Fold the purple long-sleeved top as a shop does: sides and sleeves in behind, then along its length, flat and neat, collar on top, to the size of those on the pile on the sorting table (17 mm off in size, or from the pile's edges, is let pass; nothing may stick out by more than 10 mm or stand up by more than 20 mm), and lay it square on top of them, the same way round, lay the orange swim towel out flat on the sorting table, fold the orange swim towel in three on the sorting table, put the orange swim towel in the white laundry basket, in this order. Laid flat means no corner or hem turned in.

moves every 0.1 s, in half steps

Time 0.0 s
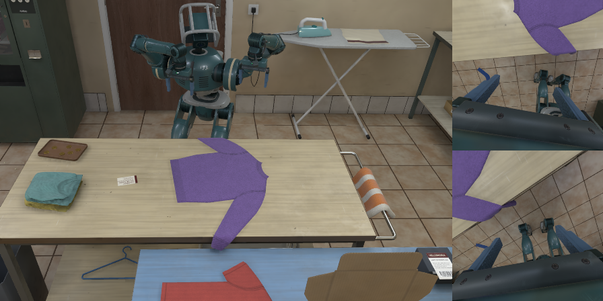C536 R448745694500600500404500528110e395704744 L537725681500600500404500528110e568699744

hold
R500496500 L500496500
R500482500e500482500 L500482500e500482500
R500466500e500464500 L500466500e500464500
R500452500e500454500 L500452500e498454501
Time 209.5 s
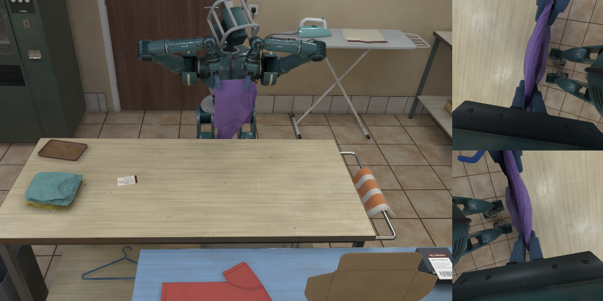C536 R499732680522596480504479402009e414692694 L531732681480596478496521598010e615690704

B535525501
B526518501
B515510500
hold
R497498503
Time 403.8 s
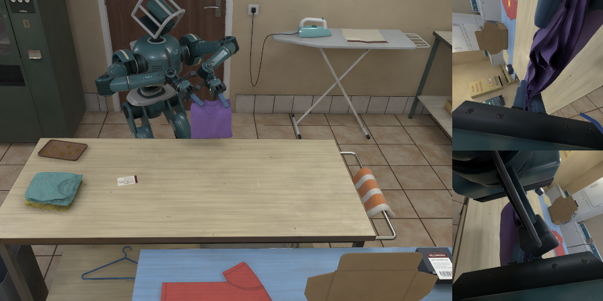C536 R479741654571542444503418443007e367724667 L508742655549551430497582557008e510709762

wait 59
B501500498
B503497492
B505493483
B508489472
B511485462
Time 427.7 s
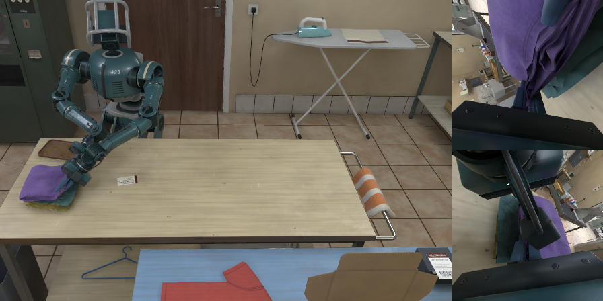C536 R340781575451548427435425494006e312746667 L340782546435558452566575502008e419744634

L505502502
R503502501 L503502501
hold
R503500501
hold
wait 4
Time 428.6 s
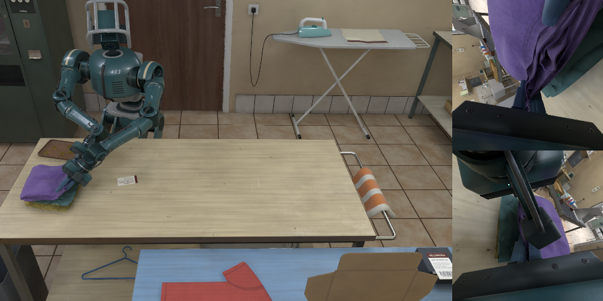C536 R340781576451548427435425494006e313746667 L341782547435558452566575502008e420744634

R496494500500500500518 L496496500500500500516
R491490500 L491490500
R491492500
L496494500
hold
hold
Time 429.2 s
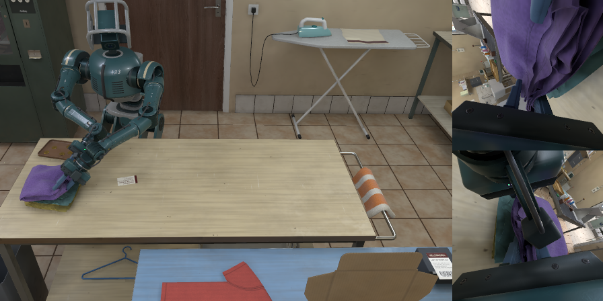C536 R339780576451548427435425494024e312745667 L340781547435559452566575502024e419744634

hold
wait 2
R504500505 L507500501
R509500511 L513500505
R516500517 L523500507
R519500522 L526500510
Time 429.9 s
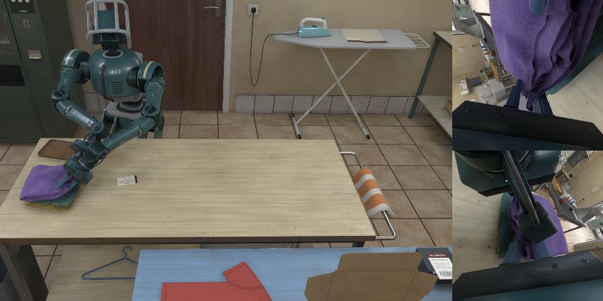C536 R341780578451548427435425494024e312745667 L343781548435558452566575502024e423744634

R520500526 L530500508
R520500526 L528500509
R520500524 L528500509e534494507
R520498526 L528500509e531494506
R519498527 L528496509e532496508
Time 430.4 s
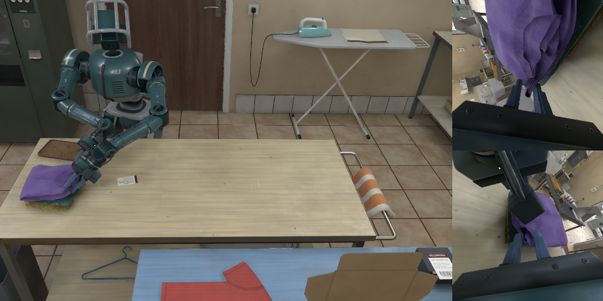C536 R346780584451548427435425494024e312745667 L350781550435558452566575502024e432743635

R517498528 L526496510e529494507
R515496528 L526496510
R512492527 L527494512501500497500
R510488526 L525490513501500493500
R508484527 L523486512500500491500
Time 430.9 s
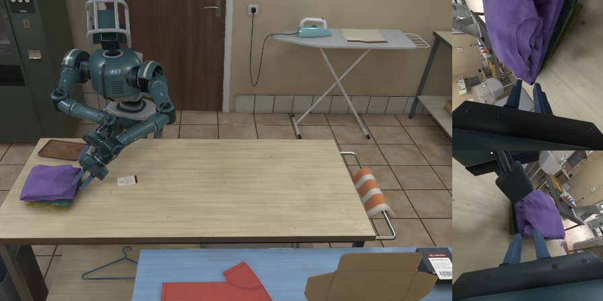C536 R350778591451548427435425494024e311745667 L357779553436560452567574503024e439741637

R505482526 L521482512500500491500
R504480524e497484497 L521482512500500491500
R505476522 L516476510501500493500
R503474521 L514476511501500493500
R502474519 L514476511501500493500
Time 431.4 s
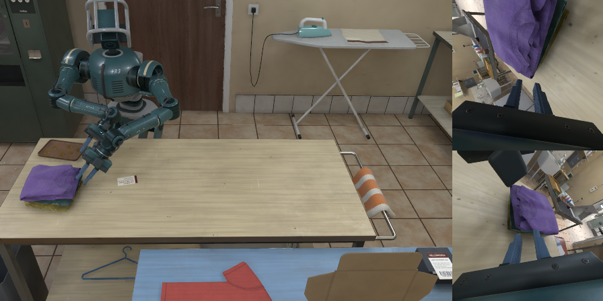C536 R352772598451548427435425494024e309742666 L362773556441565452573568503024e443735639

R501474517 L511476510499500494500
R502478514 L508478507499500494500
R499486512 L505486506
R500492504 L503492503
hold
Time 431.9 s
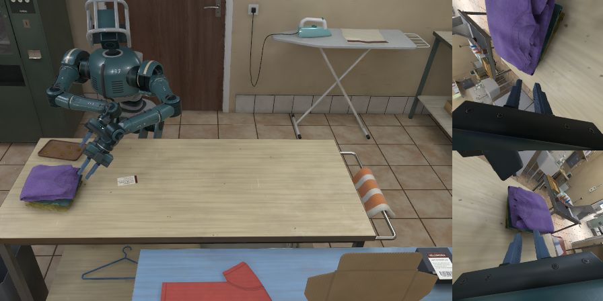C536 R352768601451548427434425494024e308739666 L364769558443567452575566503024e445732639

hold
hold
R492500506500496500500 L493494508499502494536
R483498510500492500500 L485488516497504488500
R472496515500486500500 L476480524494506481500
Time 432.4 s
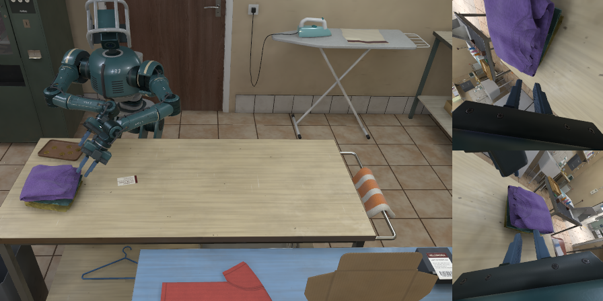C536 R350767602453548426435425492024e305739666 L362768559445569452578563501024e445731639

R467496519500484500500 L474478529493508475500
R462496524500482500500 L471474533492510473500
R462496524500482500500e428490511 L471474533492510473500e472458497
R462496524500480500500 L471472533492508473500
R462496524501482502500 L471472533492508473500
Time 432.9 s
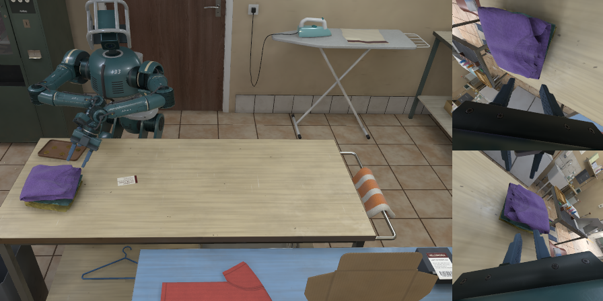C536 R341766608466548419437425482024e286738668 L355761567459577451590543491052e438721638

R462496524500482500500 L471472533492508473500
R464496523500482500500 L471472533492508473500
R462496524500482500500 L471472533492508473500
R464496523500480500500 L471472533492508473500
R464496523500480500500 L473472532492510473500
